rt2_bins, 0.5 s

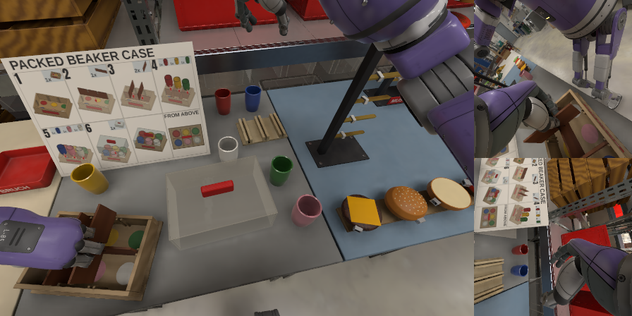R 603 -151 322, 31 -44 -84, 75 66 -7, 63, tips 15 8 124, 24 86 126, 6 85 125, -10 40 66. L 280 236 119, 19 5 -98, 25 96 10, 0, tips 15 -40 125, 23 -54 124, 6 -53 125, -10 -43 56. Base. Head -10 54. Camera 160 -13 498, 58 -10 -81, -17 -98 0

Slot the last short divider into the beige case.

0 128 128 128 128 128 128 88 128 128 128 128 128 128 128 128 128 128 128 128 126 128 129 132 141 124 255 128 128 128 128 128 128 128 128 128 128 128 128 128 128 128 128 128
